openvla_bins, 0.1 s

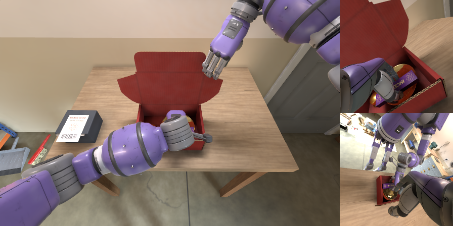R 155 -136 472, 0 44 90, -63 70 -34, 46, tips 14 16 124, 21 77 126, 4 77 126, -13 77 122. L 33 67 587, 0 55 84, -1 84 -55, 30, tips 15 -23 124, 21 -68 125, 4 -68 125, -13 -68 122. Base. Head 0 52. Camera 548, 0 -62 -79

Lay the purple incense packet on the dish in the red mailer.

128 128 128 128 128 128 120 128 128 128 128 128 128 128 128 128 128 128 128 128 128 128 128 128 128 84 128 128 128 128 128 128 128 128 128 128 128 128 128 128 128 128 128
